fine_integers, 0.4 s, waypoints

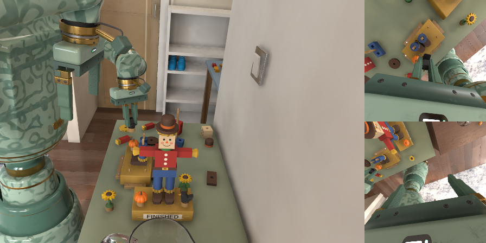R 361 -243 394, -9 0 -100, 0 -100 0, 110. L 373 59 183, 10 -11 -99, -76 -65 0, 15. Base. Camera 604 -717 635, -7 88 -48, 99 12 8
36114,-24321,39428,-31366,-18,1391,11000,37269,5895,18253,27923,-12833,2089,1532,0,0,0

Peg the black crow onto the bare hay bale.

36116,-24308,39434,-31367,-19,1387,11000,36942,1332,12295,24403,-18195,1926,941,-2,-4,-1
